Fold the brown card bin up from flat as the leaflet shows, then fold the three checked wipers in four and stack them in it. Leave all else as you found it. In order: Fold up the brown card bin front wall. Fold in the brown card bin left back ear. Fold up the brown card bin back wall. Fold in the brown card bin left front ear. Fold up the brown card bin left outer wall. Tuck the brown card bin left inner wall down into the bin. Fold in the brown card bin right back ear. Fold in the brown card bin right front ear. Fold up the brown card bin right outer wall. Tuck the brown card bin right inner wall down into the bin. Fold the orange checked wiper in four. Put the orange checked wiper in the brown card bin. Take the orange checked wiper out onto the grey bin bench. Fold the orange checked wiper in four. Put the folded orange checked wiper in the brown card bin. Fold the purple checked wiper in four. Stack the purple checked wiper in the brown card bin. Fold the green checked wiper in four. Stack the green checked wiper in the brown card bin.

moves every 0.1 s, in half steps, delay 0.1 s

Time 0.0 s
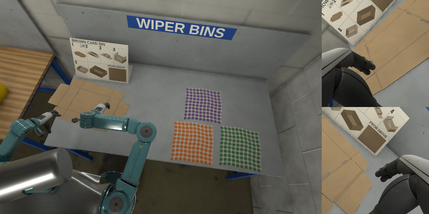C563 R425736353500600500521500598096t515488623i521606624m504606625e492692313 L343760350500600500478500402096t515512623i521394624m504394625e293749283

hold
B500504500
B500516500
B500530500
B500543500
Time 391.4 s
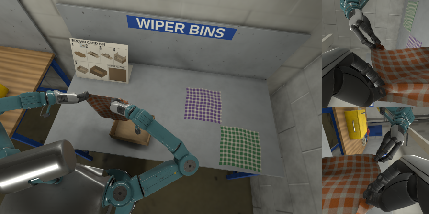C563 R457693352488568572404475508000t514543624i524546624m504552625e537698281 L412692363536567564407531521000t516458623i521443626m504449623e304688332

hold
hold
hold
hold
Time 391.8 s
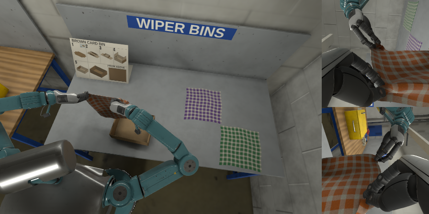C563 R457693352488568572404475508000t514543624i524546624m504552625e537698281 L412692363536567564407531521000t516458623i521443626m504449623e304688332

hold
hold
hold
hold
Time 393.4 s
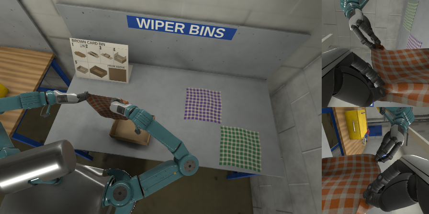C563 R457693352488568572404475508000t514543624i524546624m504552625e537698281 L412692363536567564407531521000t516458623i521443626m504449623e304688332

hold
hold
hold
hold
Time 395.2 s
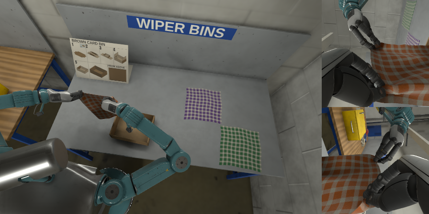C563 R441692356487568572404474508000t514543624i524546624m504551625e519698286 L398693366536567565407530520000t516458623i521444626m504449623e287688336

B500557499
B500554500
B500546500
B500535500
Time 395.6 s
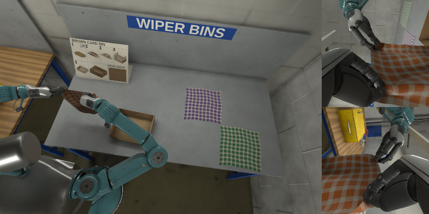C563 R416692361488569572404474508000t514543624i524546624m504551625e496698291 L373693371536567564407531521000t516458623i521444626m504449623e263688341

B500521499
B500507499
hold
hold
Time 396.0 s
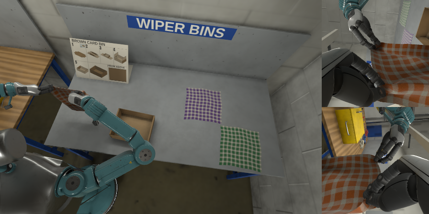C563 R409692362488569572404474508000t514543624i524546624m504551625e490698292 L366693373537567564407531521000t516458623i521444626m504449623e258688342

hold
hold
hold
hold
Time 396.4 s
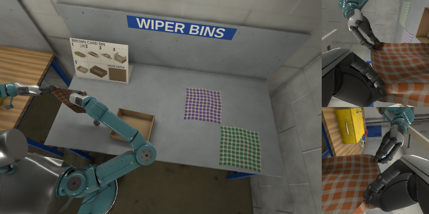C563 R409692362488568572404474508000t514543624i524546624m504551625e491698292 L366693372536567564407530521000t516458623i521444626m504449623e259688342

hold
hold
hold
hold
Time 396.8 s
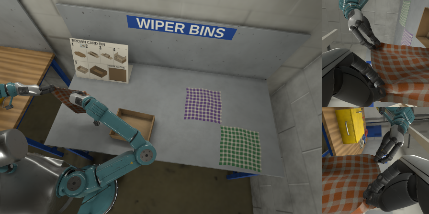C563 R409692362488568572404474508000t514543624i524546624m504551625e491698292 L366693372536567564407530521000t516458623i521444626m504449623e258688342

hold
hold
hold
hold
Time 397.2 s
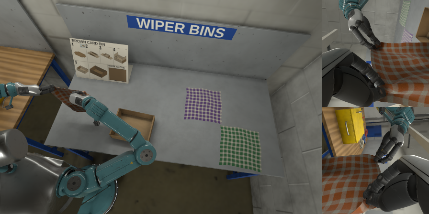C563 R409692362488568572404474508000t514543624i524546624m504551625e491698292 L366693372536567564407530521000t516458623i521444626m504449623e258688342

hold
hold
hold
hold
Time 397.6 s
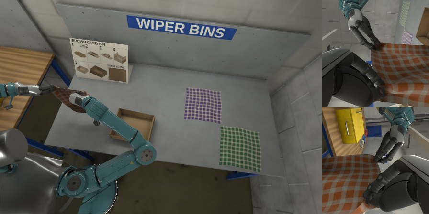C563 R409692362488568572404474508000t514543624i524546624m504551625e491698292 L366693372536567564407530521000t516458623i521444626m504449623e258688342

hold
hold
hold
hold
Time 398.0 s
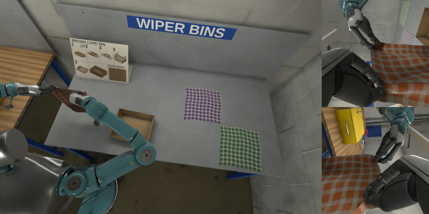C563 R409692362488568572404474508000t514543624i524546624m504551625e491698292 L366693372536567564407530521000t516458623i521444626m504449623e258688342

hold
hold
hold
hold
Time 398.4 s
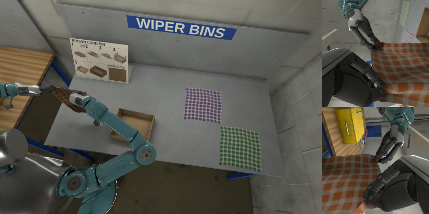C563 R409692362488568572404474508000t514543624i524546624m504551625e491698292 L366693372536567564407530521000t516458623i521444626m504449623e258688342

hold
hold
hold
hold
